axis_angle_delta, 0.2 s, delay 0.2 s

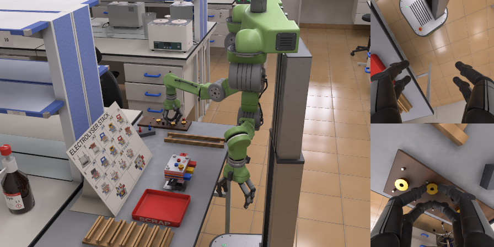R 437 -433 32, 3 -7 -100, 93 38 0, 18, tips 18 -17 146, 18 17 146, -18 5 142, -18 -5 142. L 113 346 131, 0 0 -100, -83 56 0, 93, tips 18 54 147, 18 -54 147, -18 -55 146, -18 55 147. Base. Camera 180 1517 1076, 8 -88 -48, -100 -8 -4

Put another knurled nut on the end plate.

right position: 0.1 0.5 2.9; rotation: -0.30 0.27 0.91 3.8; gripper: 0.3; thumb: 0.0 1.7 -0.7; index: 0.0 -2.6 -1.2; middle: 0.0 -1.4 -0.7; ring: 0.0 1.4 -0.7
left position: 0.0 0.0 0.0; gripper: 9.3; thumb: 0.0 0.0 0.0; index: 0.0 -0.1 0.0; middle: 0.0 -0.1 0.0; ring: 0.0 0.1 0.0
base: 0.0 0.0 0.0
